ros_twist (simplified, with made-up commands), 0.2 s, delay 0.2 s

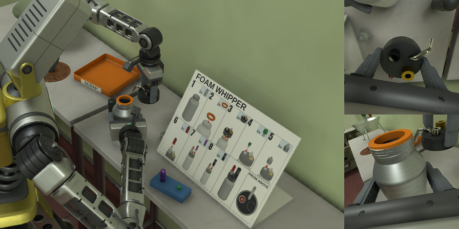R 352 101 107, 13 97 -19, 99 -13 0, 78. L 454 173 128, 0 0 -100, -9 100 0, 70. Base. Camera -15 -1306 1262, 28 74 -62, 95 -31 5

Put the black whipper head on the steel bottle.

right_twist: {linear: {x: 0.000, y: 0.000, z: 0.000}, angular: {x: 0.00, y: 0.00, z: 0.00}}
right_gripper: {position: 0.068}
left_twist: {linear: {x: -0.084, y: -0.063, z: 0.152}, angular: {x: 0.00, y: -0.01, z: 0.66}}
left_gripper: {position: 0.062}
cmd_vel: {linear: {x: 0.000, y: 0.000}, angular: {z: 0.00}}
